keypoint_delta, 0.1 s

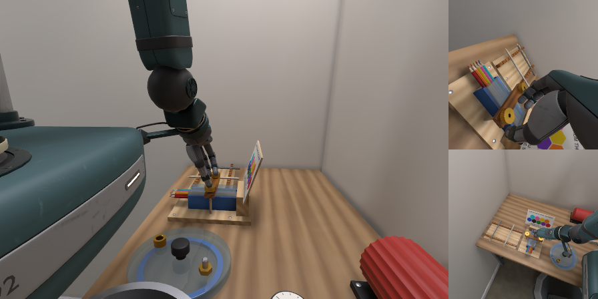R -35 193 493, 28 96 3, 4 -4 100, 44, tips 15 17 124, 21 76 125, 4 76 125. Base. Camera 1184, 0 25 97, 100 0 0

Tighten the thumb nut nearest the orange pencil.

R501500500500500495501500504t500500500i500500501m500500500 B500500500
